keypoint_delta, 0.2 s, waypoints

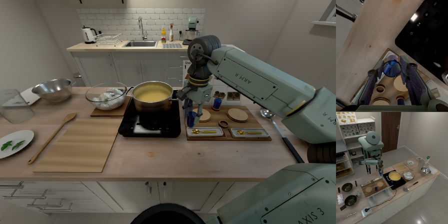R 97 333 368, -1 100 0, -59 0 81, 39. Base. Head 0 40. Camera 457, 0 64 76, 100 0 0

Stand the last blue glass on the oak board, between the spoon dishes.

R556503518498499507505499497 B500500500
